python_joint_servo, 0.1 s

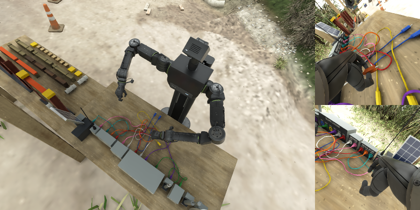R joints 104 105 -113 129 80 -45 26, 392 -349 171, -2 26 -96, 100 9 0, 15, tips 14 20 91, 14 59 92, 5 37 62, -9 34 55, -19 34 49. L joints 86 33 -113 100 98 -31 -20, 462 16 62, -5 -1 -100, -19 98 0, 3, tips 14 -28 90, 16 -49 92, 5 -37 53, -8 -35 48, -18 -34 43. Torso joints 749. Base. Camera 845 171 1182, -48 -23 -85, -56 83 9
right.servo_j([1.816, 1.824, -1.964, 2.253, 1.399, -0.793, 0.460])
right.gripper.move(0.015)
right.move_thumb(0.014, 0.020, 0.091)
right.move_index(0.014, 0.059, 0.092)
right.move_middle(0.005, 0.037, 0.062)
right.move_ring(-0.009, 0.034, 0.055)
right.move_little(-0.019, 0.034, 0.049)
left.servo_j([1.508, 0.568, -1.973, 1.740, 1.709, -0.535, -0.348])
left.gripper.move(0.003)
left.move_thumb(0.014, -0.028, 0.090)
left.move_index(0.016, -0.049, 0.092)
left.move_middle(0.005, -0.037, 0.053)
left.move_ring(-0.008, -0.035, 0.048)
left.move_little(-0.018, -0.034, 0.043)
torso.move(0.749)
base.move(0.000, 0.000, 0.000)

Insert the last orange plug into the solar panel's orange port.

right.move_little(-0.018, 0.034, 0.048)
left.servo_j([1.511, 0.571, -1.969, 1.742, 1.714, -0.539, -0.352])
left.gripper.move(0.000)
left.move_thumb(0.018, -0.051, 0.075)
left.move_index(0.020, -0.025, 0.074)
